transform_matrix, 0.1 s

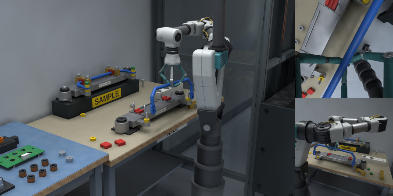R 277 -208 994, -1 -2 -100, -98 21 1, 8, tips 0 -9 168, 9 7 169, -9 6 168. Base. Camera -466 1726 1648, 40 -86 -32, -91 -42 0
matrix: -0.206 -0.979 -0.009 0.277 -0.978 0.206 -0.017 -0.208 0.018 0.006 -1.000 0.994; gripper: 0.008; thumb: 0.000 -0.009 0.168; index: 0.009 0.007 0.169; middle: -0.009 0.006 0.168
base: 0.000 0.000 0.000

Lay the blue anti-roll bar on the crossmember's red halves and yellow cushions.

matrix: -0.206 -0.979 -0.009 0.285 -0.978 0.206 -0.016 -0.209 0.017 0.006 -1.000 0.986; gripper: 0.005; thumb: 0.000 -0.008 0.167; index: 0.008 0.004 0.166; middle: -0.007 0.004 0.165
